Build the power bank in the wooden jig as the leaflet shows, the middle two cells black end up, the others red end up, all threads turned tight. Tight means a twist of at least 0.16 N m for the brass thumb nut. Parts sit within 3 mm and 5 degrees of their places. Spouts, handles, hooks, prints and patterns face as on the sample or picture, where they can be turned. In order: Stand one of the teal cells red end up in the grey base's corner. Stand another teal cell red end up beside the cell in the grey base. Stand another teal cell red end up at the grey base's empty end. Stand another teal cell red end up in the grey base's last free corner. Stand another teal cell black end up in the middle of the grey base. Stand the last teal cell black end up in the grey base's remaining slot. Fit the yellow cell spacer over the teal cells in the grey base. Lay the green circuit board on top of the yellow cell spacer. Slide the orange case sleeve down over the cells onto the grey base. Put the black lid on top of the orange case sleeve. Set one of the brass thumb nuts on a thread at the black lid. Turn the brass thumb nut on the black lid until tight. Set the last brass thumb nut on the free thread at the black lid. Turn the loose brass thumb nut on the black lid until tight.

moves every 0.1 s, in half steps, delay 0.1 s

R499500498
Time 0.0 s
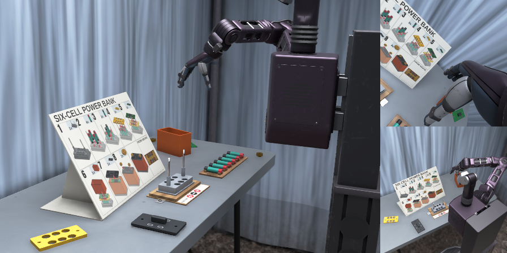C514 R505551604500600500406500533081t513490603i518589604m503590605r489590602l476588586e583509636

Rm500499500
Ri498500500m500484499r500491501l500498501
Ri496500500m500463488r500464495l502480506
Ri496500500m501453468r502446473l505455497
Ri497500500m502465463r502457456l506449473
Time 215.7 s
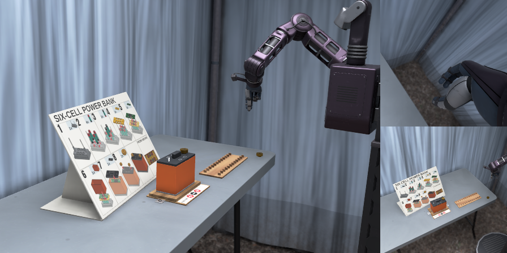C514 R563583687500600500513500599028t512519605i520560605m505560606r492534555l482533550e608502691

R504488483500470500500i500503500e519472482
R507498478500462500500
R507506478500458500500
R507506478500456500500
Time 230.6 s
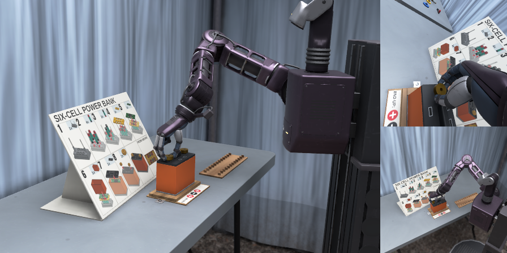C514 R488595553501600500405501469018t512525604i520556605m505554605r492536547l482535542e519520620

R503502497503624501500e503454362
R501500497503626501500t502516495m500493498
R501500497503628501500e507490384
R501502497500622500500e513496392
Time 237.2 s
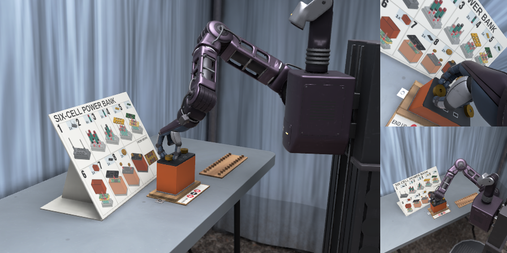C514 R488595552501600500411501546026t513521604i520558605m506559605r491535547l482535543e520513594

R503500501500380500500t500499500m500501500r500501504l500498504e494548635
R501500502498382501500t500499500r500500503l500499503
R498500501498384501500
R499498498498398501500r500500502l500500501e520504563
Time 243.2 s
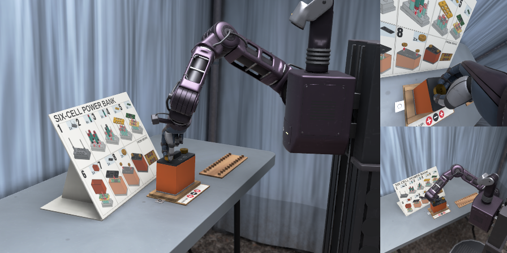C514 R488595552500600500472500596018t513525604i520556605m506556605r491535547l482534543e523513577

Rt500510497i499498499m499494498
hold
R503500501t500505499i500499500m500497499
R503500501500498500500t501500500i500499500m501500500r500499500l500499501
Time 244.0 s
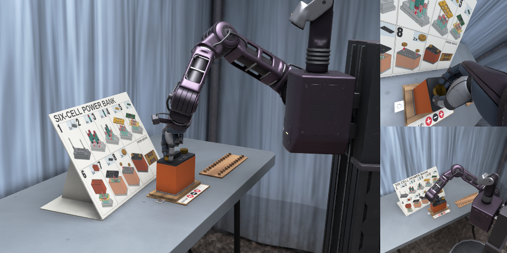C514 R488595552500600500467500594026t514521605i520559605m505559605r492535547l481534543e522513578

R503500501500432500500t500499500e482506565
R502500499500406500500t500499500r500500501l501500501e478512590
R502498499498388501500t499498500r500499505e494492586
R502498499498380501500r500499504l501499504
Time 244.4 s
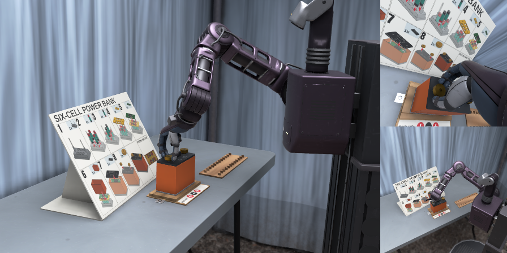C514 R488595552501600500422501563027t513520604i520559605m505560606r492534548l482534544e519513593

R504498499500380500500l500499503e500506607
R504500499500382500500i500501500r500501504e488548633
R499500503500382500500l500500501
R499500503498382501500l500500501
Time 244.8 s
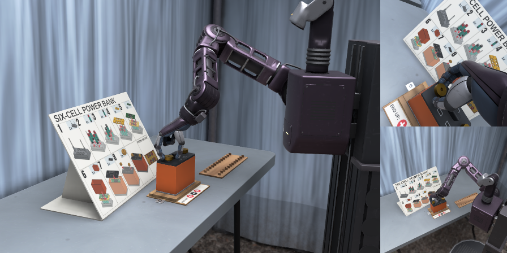C514 R488595552501600500400501498029t513519604i520560605m505560606r492534553l482533547e519515608

R500498500499392503500r500500502l500500501e520508576
R501500497498410501500l500500501
R499498498500436500500t500505500i500496500m500494500l501499502
R499498498500466500500
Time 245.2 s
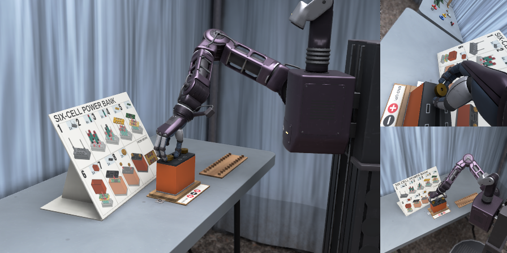C514 R488595553500600500426500433027t513520605i520559605m505559606r492534555l482533549e522518625

R499498498500486500500t499505500m500499499
R502500499500494500500t500504500i500501500m500501499l500500501
Rt500500499i500501500m500498499
R502500499500500500500t500505499i500497500m500494499r500500499l500501500
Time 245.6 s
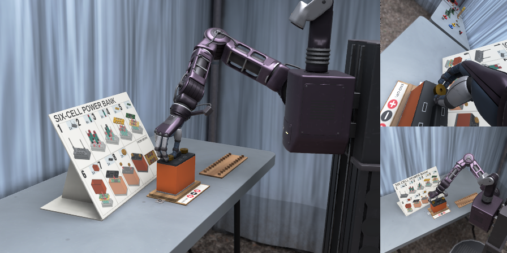C514 R488595553500600500431500428022t513524605i520558605m505558605r492534555l482532550e522518625

R501500497500518500500t501510497i499493499m500491498r500500497l500500498
R501500497500542500500t501512497l501500498
R503500497500572500500t501509497m500494498l501500498e486508475
R503500497500598500500t501510497m500493498r500500498l501500498
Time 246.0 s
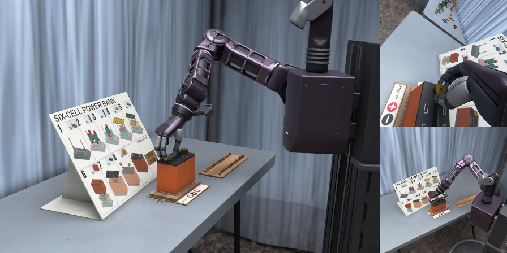C514 R488595553501600500415500447019t513525604i520557605m505556605r492534553l483533548e521519624

R500500496500614500500t501512496i499494498r500500498e478494419
R500500496502620499500t501513496i499493498m500492497r500500498l500500498
R500500496502622499500r500500498l500500498e495466374
R501500497503622501500t502514496m499493498r500500498e508458364
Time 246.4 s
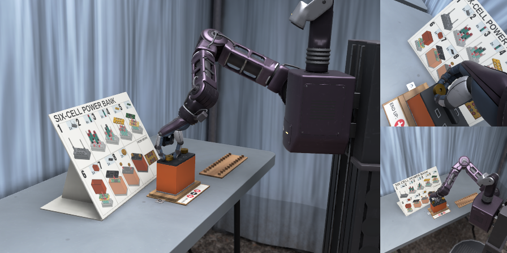C514 R488595553501600499400501510018t512525604i520556605m506555605r492534551l483533546e518519613

R499498498503624501500r500500498l500501498
R499498498503624501500e510496391
R499500498500614500500e517494399
R501498497500596500500m500495498r500501499l500501499e525488407
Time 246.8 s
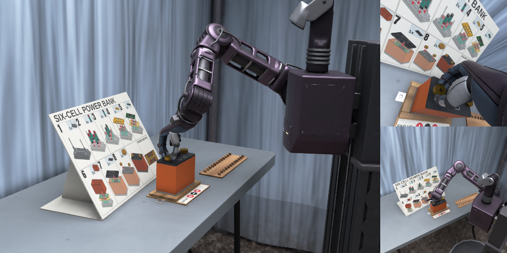C514 R488595552500600500446500584018t512525604i520556605m505554605r492534549l482534544e520514585

R499498498500564500500t501507498i500497499m500497499e519492437
Rt500499500i500499500m500499500r500500501l500500501
R500498500500504500500t500497500i500502500m500502500r500499501l500499501
Rt501496500i500504500m500504500
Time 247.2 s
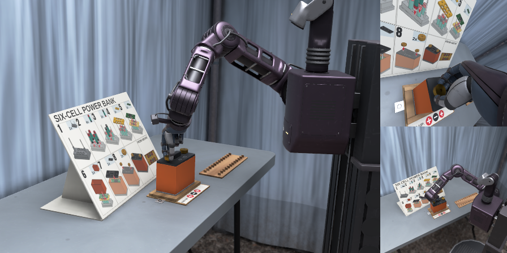C514 R488595552500600500471500596020t511523604i520556605m505555606r492534549l482534544e523513577

R503500501500482500500e496500517
R504500500500460500500i500501500e489502538
R503500501500430500500t500499500m500502500r500500501l500500501e481508567
R502500499500404500500r500500503l500500503e477514590
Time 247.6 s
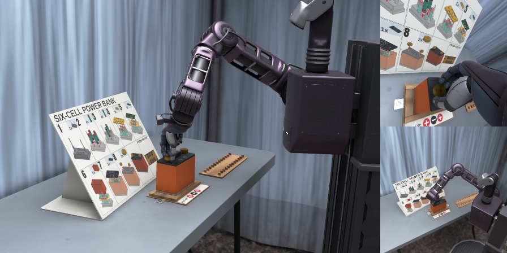C514 R488595552501600500449500586026t512520604i520559605m505559606r492534549l482533545e521513584

R500500500499388503500t500499500l501499503e493492588
R502498499498382501500i500501500r500499503
R504498499500380500500r500500502l501499502e500506607
R504500499500382500500e490544632
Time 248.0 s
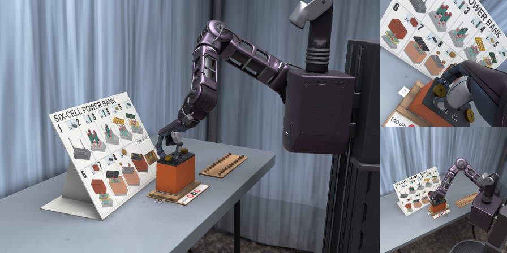C514 R488595552501600500404501528028t512519604i520560605m505560606r492533553l483532548e520512601

R501500502500380500500r500500502
R499500503498380501500l500500501
R500498500498390501500
R501498497498410501500r499501501e518500547
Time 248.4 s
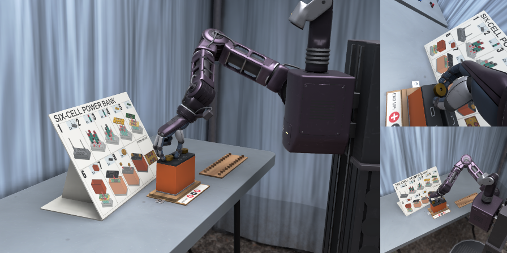C514 R488595553501600500408501460028t512519604i520560605m505560606r492533555l483532549e520518619

R499498498498438501500t500504500i500496500m501494499l500501501
R499498496500466500500
R499500498500486500500i500496500m500497499
R502500499500494500500t500503500i500496500m500501500
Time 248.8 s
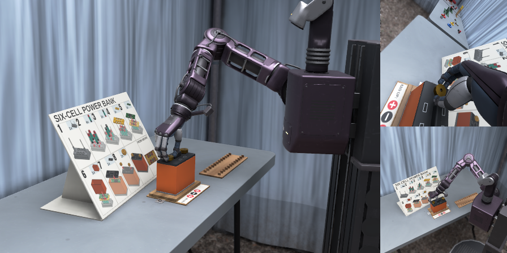C514 R488595553500600500430500429022t513522604i520557605m505556605r491534555l482533550e522518625

Rt500498500i500496500
Rt500501500i499500500m500498500
R501500497502516499500t500507499i499497499m500495499r500500499l500500499
R501500497502542499500t501512497i499494498m500493498r500500497l500500498
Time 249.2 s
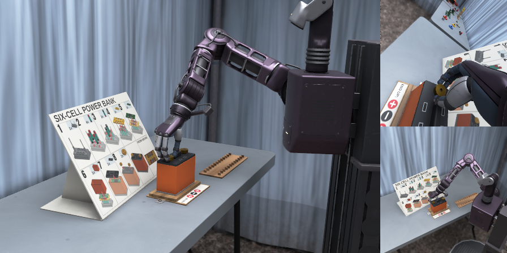C514 R488595553500600500429500430021t513523604i520556605m505557605r491534555l482533550e522518625

R501500497502572499500m500493497
R501500497501598502500t501512496i499493498m500492497l501500498e480502448
R501500497501616502500i499492498m499491497r500500498l501501498
R501500497501624502500t501513496r500500498e479490401
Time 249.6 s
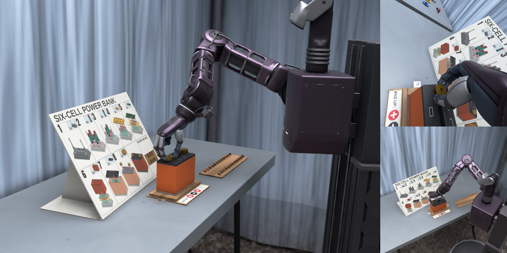C514 R488595552500600500402500480018t513525604i520555605m506556605r491534552l482533547e519519617

R501500497500622500500r500500498l500500498e495468380
R500498500500622500500r500500498l500500498e510456368
R500498500501624502500r500500498
R500498500503624501500e509496394
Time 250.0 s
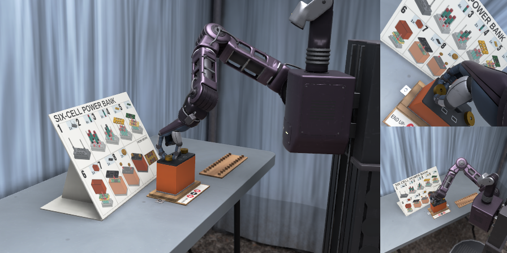C514 R488595552500600499418500557018t513524604i520554605m505555605r492534550l482534545e519514594

R500500500502612499500i499494498m500493497r500501498l500501498e516496402
R502498499500592500500e524488412
R502498499500564500500e520492439
R502498499500532500500
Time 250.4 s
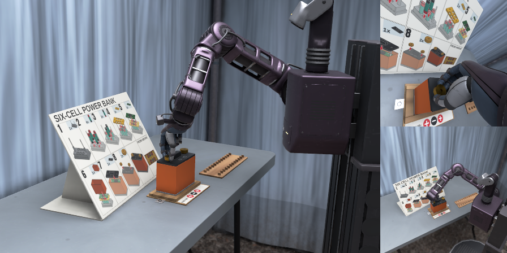C514 R488595552500600500464500593018t513524604i520554605m505555605r492535548l482535543e521513581

R502498499500510500500m500493498r500501499
hold
hold
R503500501500498500500t500511497i499496499m500495498
R503500501500496500500t500504499i500499500m500498499
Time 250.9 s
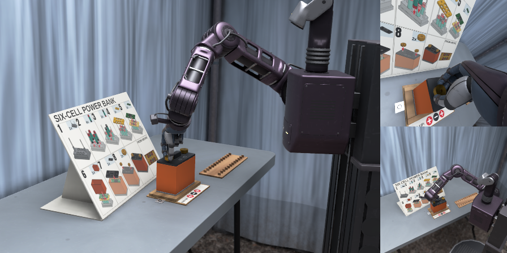C514 R488595552500600500472500596018t513524604i520554605m505555605r492535547l482535543e523513577

R503498501500494500500t500499500i500501500m500501500
R504498500500490500500t500497500i500503500m500503500e497500510
R504500500500472500500t500497500i500503500m500504500e491502527
R503500501500448500500m500503500e485506551
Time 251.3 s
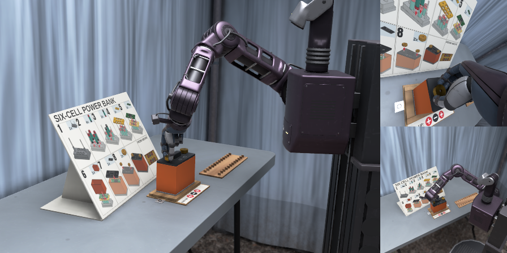C514 R488595552500600500469500595022t513522604i521556605m505556605r492536547l482535543e523513578

R503500501500416500500m500502500r500499501l500500501e479510579
R500500500500394500500t500499500i500501500r500499504l500500502
R502500499498384501500i499502500r500499503l500499503
R502498499498382501500r500499506l501498505e502492595
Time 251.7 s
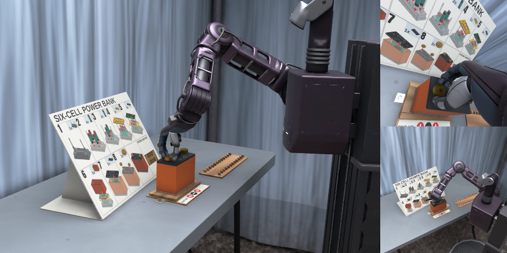C514 R488595553501600500422500562027t513520604i521558605m505560605r492534550l482535544e519513594

R504498499500380500500e493528622
R502500499500380500500l500500502e495546633
R500500500498380501500r500500502l500500502
R500498500498384501500
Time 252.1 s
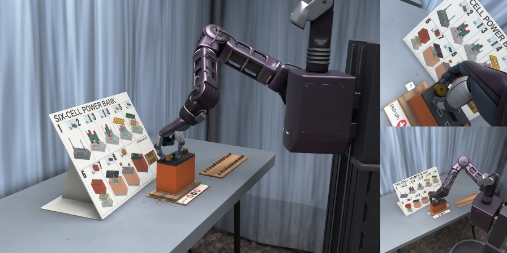C514 R488595553501600500401501489028t513519604i520560605m505560605r492534554l482533549e519518617

R500498500498400501500e520504563
R499498498498422501500t500504500i500496500m500495500
R499498498500452500500
R501500497501476502500i500496500m500497500
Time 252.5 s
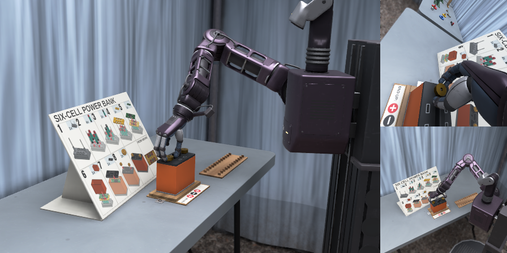C514 R488595553500600500426500433024t513521604i520558605m505558606r492534555l482533550e522518625

R502500499500492500500t500503500i500501500m500501499
R502500499500496500500t500503500
R502500499500500500500m500501500
R501500497500506500500t500501500i500498500m500498500
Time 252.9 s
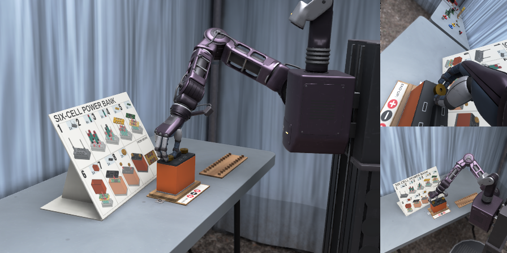C514 R488595553500600500430500428022t513524604i520559605m505558605r492534555l482533550e522518625

R501500497500528500500t500506498i500495499m500495499r500500499l500500499
R501500497500554500500t501511496i499492498m500492497r500500497l501500498e491506482
R501500497502586499500t501513496
R502498495500608500500i499493498l501500498
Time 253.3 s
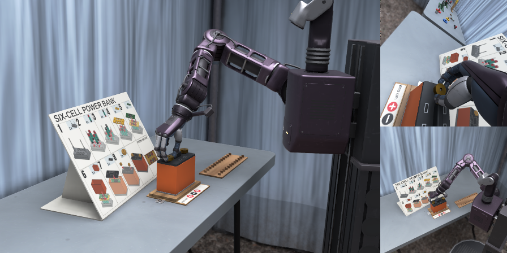C514 R488595553500600500416500446018t513526604i520557605m505556605r492534554l482533549e520519622

R500498496500620500500r500500498l500500498e477496412
R500498496501624502500r500500498e485478388
R500498496503624501500r500500498l500500498e503456366
R500498496503624501500e505472374
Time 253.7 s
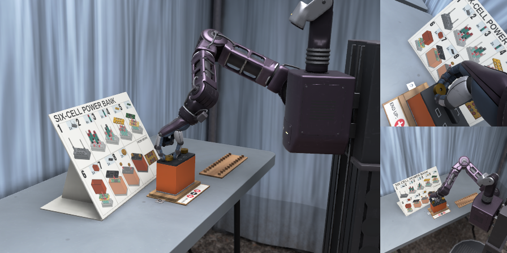C514 R488595553501600499402501520018t512525604i520557605m505555604r492533551l482533547e518516603

R499498498501624502500t503513497m500495499r500500498l500501498e509490388
R500498500500620500500e514494396
R500498500500604500500e521488404
R499498498500582500500t502510497i499496499m500497499r500500499l500500499e523490419
